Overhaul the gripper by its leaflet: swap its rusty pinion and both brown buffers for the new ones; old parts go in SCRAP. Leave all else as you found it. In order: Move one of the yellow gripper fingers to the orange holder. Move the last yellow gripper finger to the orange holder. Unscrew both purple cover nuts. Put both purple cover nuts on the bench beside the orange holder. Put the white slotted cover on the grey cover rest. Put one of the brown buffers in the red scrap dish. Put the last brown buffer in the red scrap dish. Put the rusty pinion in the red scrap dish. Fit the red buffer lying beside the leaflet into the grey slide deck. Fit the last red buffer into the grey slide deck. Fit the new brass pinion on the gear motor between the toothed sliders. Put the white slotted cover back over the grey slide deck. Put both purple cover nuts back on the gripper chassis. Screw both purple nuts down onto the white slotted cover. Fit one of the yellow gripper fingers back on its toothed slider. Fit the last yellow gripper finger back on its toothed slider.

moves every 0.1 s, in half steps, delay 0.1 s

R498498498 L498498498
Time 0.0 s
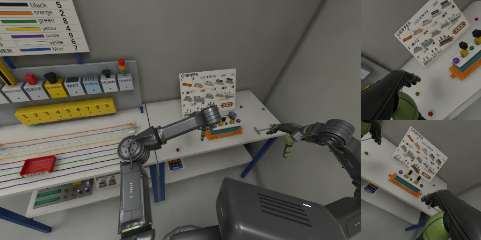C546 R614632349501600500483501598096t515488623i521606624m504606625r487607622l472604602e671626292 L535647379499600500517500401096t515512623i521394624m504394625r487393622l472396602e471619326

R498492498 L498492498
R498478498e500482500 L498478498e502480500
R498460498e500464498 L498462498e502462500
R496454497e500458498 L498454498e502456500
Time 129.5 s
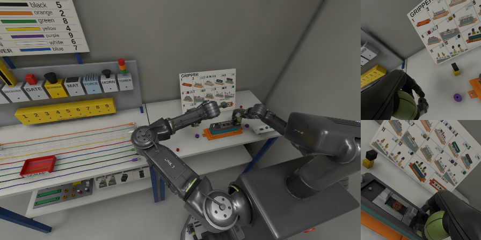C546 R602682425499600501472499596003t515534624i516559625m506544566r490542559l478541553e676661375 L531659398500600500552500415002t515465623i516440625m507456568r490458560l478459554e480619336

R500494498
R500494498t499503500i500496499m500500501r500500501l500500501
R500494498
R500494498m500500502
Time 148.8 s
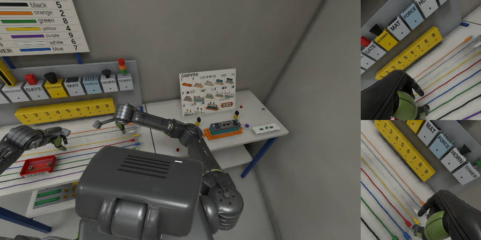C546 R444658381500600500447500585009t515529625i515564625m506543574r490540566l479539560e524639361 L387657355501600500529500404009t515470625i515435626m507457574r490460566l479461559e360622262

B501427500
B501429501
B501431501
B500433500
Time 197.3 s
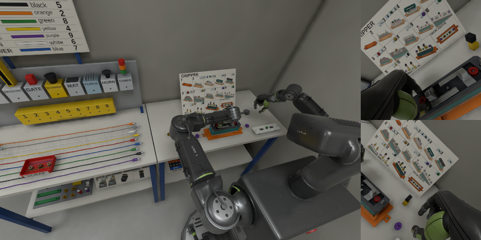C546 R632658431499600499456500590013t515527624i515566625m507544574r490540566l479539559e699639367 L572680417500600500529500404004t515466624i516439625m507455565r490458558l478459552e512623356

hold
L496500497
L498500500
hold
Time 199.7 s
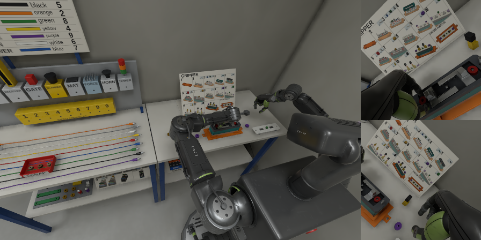C546 R632658431499600499456500590013t515527624i515566625m507544574r490540566l479539559e699639367 L572681417500600500529500404008t517469624i516436625m507455565r490458557l478459552e512624356

L498476498t499503500i500499500m500502503r500500503l500500502
L498476498m500500506r500501504l501502505
L498480498m499500506
L498488498t499500500m499500505r501503504l500500503
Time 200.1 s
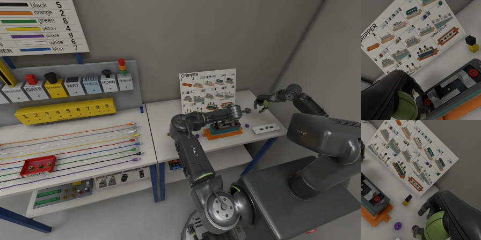C546 R632658431499600499456500590013t515527624i515566625m507544574r490540566l479539559e699639367 L572676417500600500529500404012t516472624i516434625m507457569r490458560l478460555e512622356

L498494498i499500500m500501504r500502504l500500502
Lm500500502r500501503l500500502
Lm500500502r500500502l501501502
R500498498 L498496498
R512498502 L498486498r500499501
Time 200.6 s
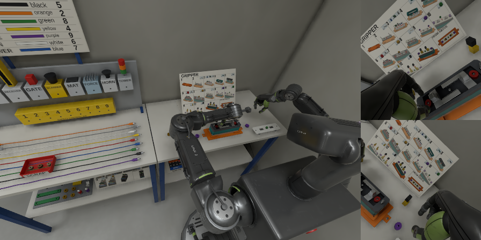C546 R632658431499600499456500590013t515527624i515566625m507544574r490540566l479539559e699639367 L572676417500600500529500404012t515472624i515434625m506457573r490461565l478460559e512621356

R529498506 L496474497r500499501
R553498512 L481462495
R568498516 L460458494
R559496513 L430470492e447484476
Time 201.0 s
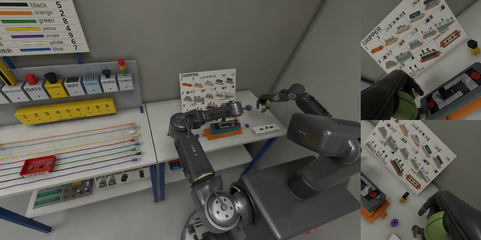C546 R639658433499600499456500590013t515527624i515566625m507544574r490540566l479539559e701638364 L570671417500600500529500404011t515472624i515434625m506457574r490460566l479461559e510619355

R537496507 L404484490e427488463
R516496502 L391494488e418498454
L389498488e422504450
L391498488e429504447
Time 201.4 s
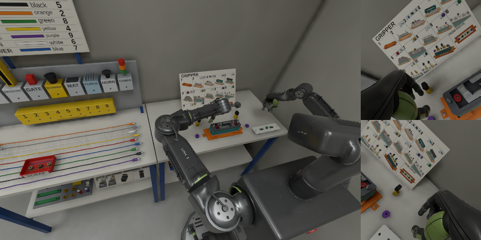C546 R648658436499600499456500590013t515527624i515566625m507544574r490540566l479539559e705637361 L552667415500600500529500404011t515472624i515434625m506457574r490460566l479461559e495616348

R500498498 L391498488e433504444
L391496488498502502500e440504443
L391498488e446504442
L389498488
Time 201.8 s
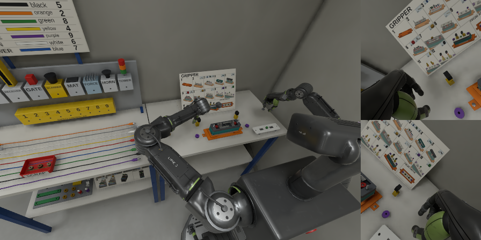C546 R648658436499600499456500590013t515527624i515566625m507544574r490540566l479539559e705637361 L528667412500600500528500404011t515472624i515434625m506457574r490460566l479461559e480617335

L391500486
L403508488
L419522490
L449546492e485520478
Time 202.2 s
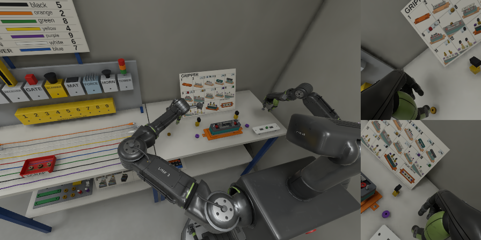C546 R648658436499600499456500590013t515527624i515566625m507544574r490540566l479539559e705637361 L505667410500600499528500404011t515472624i515434625m506457574r490460566l479461559e470620322

L474568496e495524493
L492578497e500526500
L499578496
L500554498
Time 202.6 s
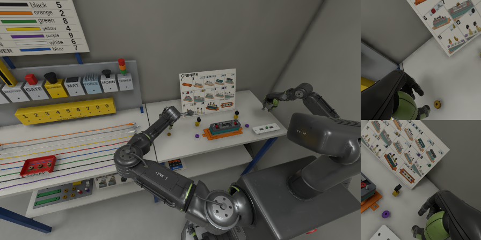C546 R648658436499600499456500590013t515527624i515566625m507544574r490540566l479539559e705637361 L498681409500600499528499404011t515472624i515434625m506457574r490460566l479461559e468625319

L500532498
L500512498
L498502498
hold
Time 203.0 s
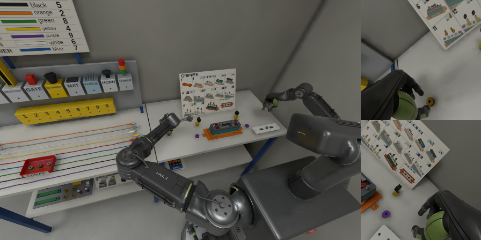C546 R648658436499600499456500590013t515527624i515566625m507544574r490540566l479539559e705637361 L498690409500600499528499404011t515472624i515434625m506457574r490460566l479461559e468629320

hold
L500504498
L500512500
L498524502502500502500
L498530502
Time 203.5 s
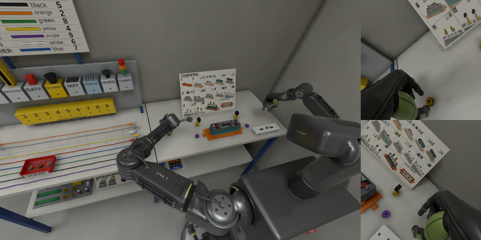C546 R648658436499600499456500590013t515527624i515566625m507544574r490540566l479539559e705637361 L498691409500600499528499404011t515472624i515434625m506457574r490460566l479461559e469629320

L500528500
L500522500
L498514500
L500508498
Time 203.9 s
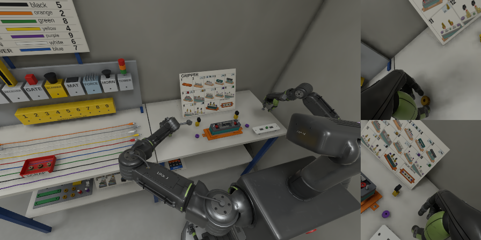C546 R648658436499600499456500590013t515527624i515566625m507544574r490540566l479539559e705637361 L497697410499600500528500404011t515472624i515434625m506457574r490460566l479461559e469632321

hold
hold
Lt500495500i501505500
hold
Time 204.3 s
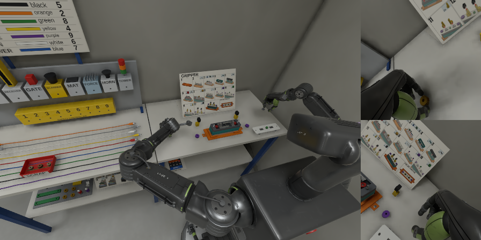C546 R648658436499600499456500590013t515527624i515566625m507544574r490540566l479539559e705637361 L497698410499600500528501404011t515472624i515434625m506457574r490460566l479461559e469633321

Li501505500
Li500506500
Lt500496499i500505499
Lt501493498i501508497m500500497r500500497l500500498
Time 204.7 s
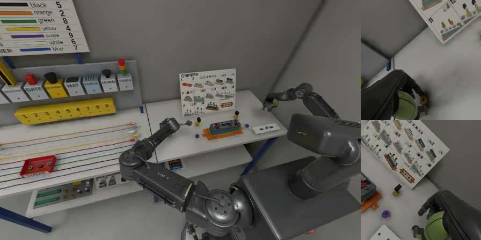C546 R648658436499600499456500590013t515527624i515566625m507544574r490540566l479539559e705637361 L497698410499600501528501404007t515469625i515437626m506457574r490460566l479461559e469633321

hold
Lt501491498i502509498m500500497r500500497l501500497
Lm500500497r500500497
Li501509498m500500497r500500497l501500498
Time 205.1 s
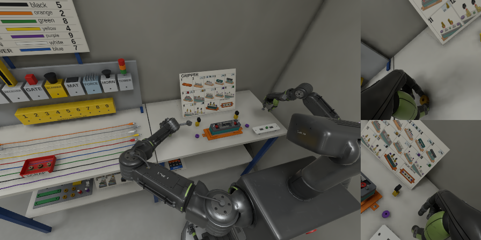C546 R648658436499600499456500590013t515527624i515566625m507544574r490540566l479539559e705637361 L497698410499600500528501404006t515468624i516438626m506457571r490460563l479461557e469633321

Lm500500497r500500497l500500498
hold
Lm500500497r500499498l500500498
L499500496
L499492496
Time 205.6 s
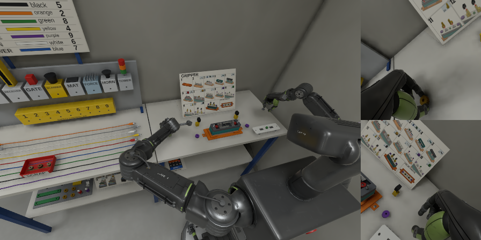C546 R648658436499600499456500590013t515527624i515566625m507544574r490540566l479539559e705637361 L497698410499600501528501404006t515469625i515439626m506457568r491460560l479461555e469633321

L499476496m500499498r499499499l500499499
L500446498
L500424498e495464495
L500412498e496458497
